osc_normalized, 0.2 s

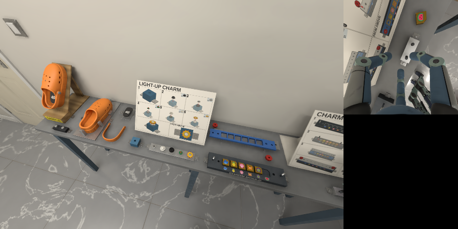R 407 -455 106, 24 -25 -94, -96 10 -27, 46, tips 0 -31 146, 27 16 146, -27 15 146. Base. Camera 47 230 730, 63 17 -76, 26 -97 0

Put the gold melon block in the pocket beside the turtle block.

[0.014, -0.337, -0.023, 0.076, -0.108, -0.422, 0.36, 0.000, 0.000, 0.000, 0.000, 0.000, 0.000, 0.000, 0.000, 0.000, 0.000, 0.000, 0.000]
